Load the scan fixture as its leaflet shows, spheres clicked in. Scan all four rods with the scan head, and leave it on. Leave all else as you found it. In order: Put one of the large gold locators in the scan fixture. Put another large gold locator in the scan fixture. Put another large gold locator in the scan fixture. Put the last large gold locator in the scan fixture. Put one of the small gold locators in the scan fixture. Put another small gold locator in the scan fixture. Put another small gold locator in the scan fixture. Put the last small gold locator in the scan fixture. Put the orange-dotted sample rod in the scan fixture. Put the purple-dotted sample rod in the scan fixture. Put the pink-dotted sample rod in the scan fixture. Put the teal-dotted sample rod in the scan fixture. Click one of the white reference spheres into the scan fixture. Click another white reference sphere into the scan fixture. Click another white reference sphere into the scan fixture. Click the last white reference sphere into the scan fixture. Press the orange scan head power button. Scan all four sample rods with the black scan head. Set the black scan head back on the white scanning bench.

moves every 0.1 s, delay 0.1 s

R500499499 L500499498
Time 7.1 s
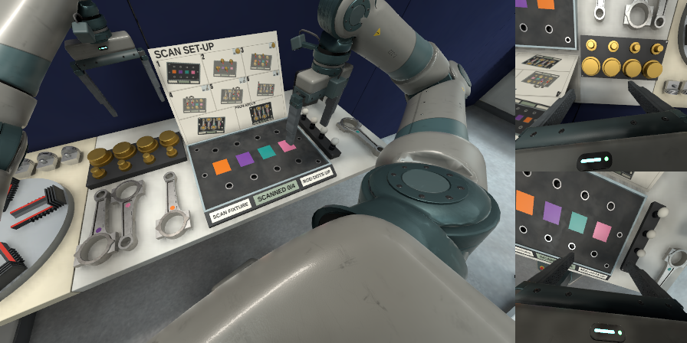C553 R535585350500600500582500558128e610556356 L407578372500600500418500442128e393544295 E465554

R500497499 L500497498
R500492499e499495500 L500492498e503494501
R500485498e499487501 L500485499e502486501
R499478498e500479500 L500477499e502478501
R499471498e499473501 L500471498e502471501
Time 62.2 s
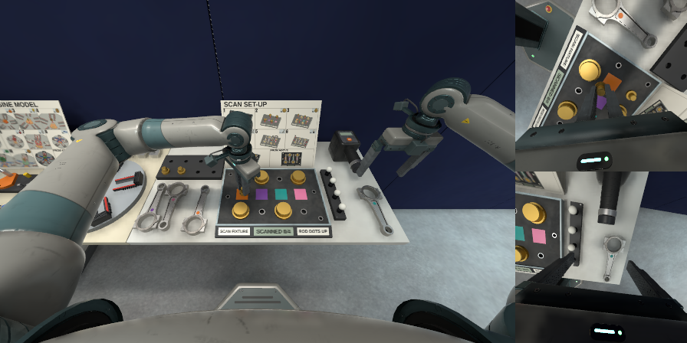C550 R603615345500600500600500500128e655569281 L488632338499600500436499577020e404572336 E500550

L536521473
L521525484
L508520493
L502512497
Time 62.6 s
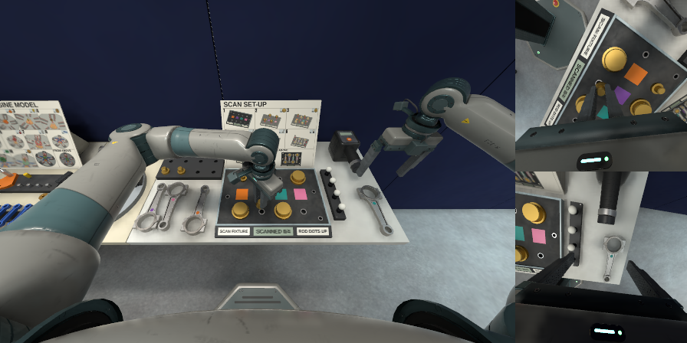C550 R603615345500600500600500500128e654569282 L502638329499600500436499577020e418578339 E500550

hold
hold
hold
hold
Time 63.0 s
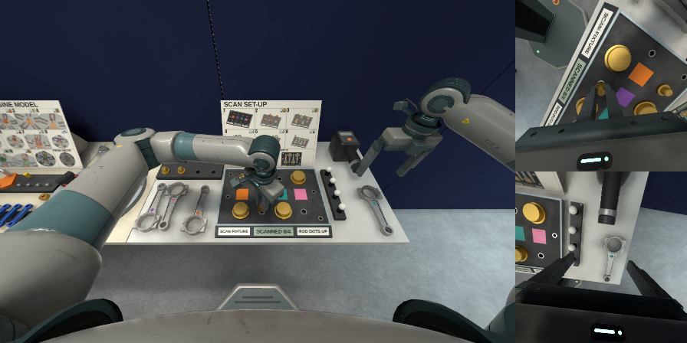C550 R603615345500600500600500500128e654569281 L503641328500600500436500577020e419580338 E500550

hold
L498504499
L498510498
L498514498
L499514499
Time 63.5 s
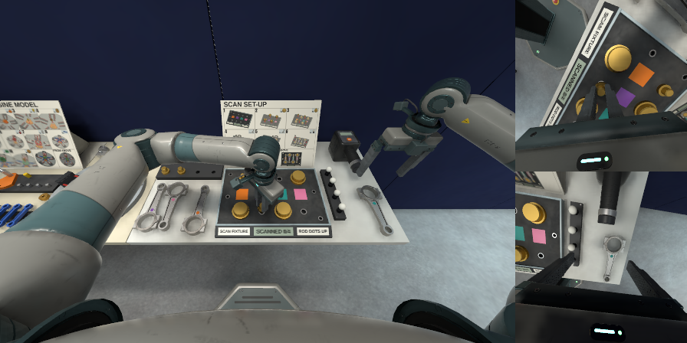C550 R603615345500600500600500500128e654569281 L503642328500600500436500577020e419581338 E500550

L499512499
L499510499
hold
hold
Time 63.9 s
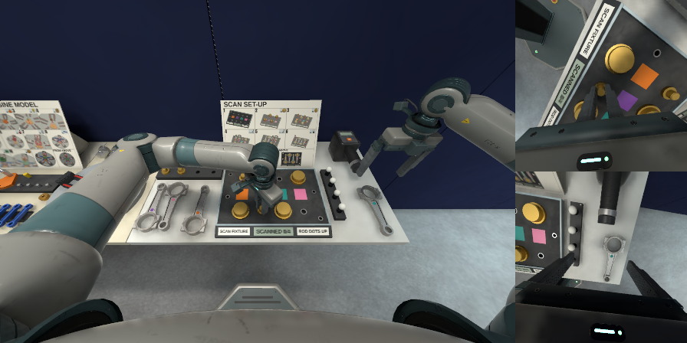C550 R603615345500600500600500500128e654569281 L503647328500600500436500577020e418583337 E500550

hold
hold
L499500499500500500514
hold
hold
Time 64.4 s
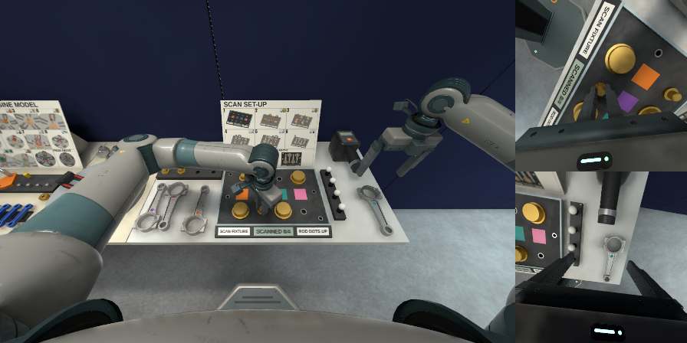C550 R603615345500600500600500500128e654569281 L503647328500600500436500577020e418584337 E500550

hold
L499493499
L499481499
L492470503
L480464510
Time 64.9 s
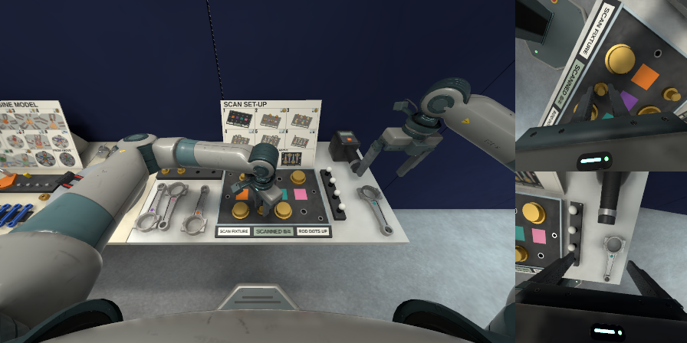C550 R603615345500600500600500500128e654569281 L502646328500600500436500577034e418583337 E500550

L464469518
L451479526
L442489530
L438495532
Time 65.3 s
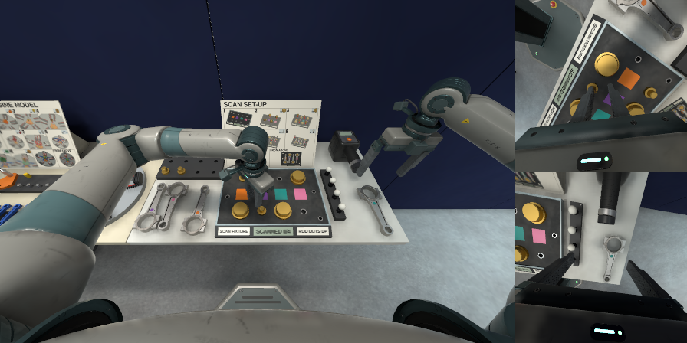C550 R603615345500600500600500500128e654569282 L494636333500600500436500577034e409576337 E500550

L436498533
L436499534e444488476
L436499534
L436499534
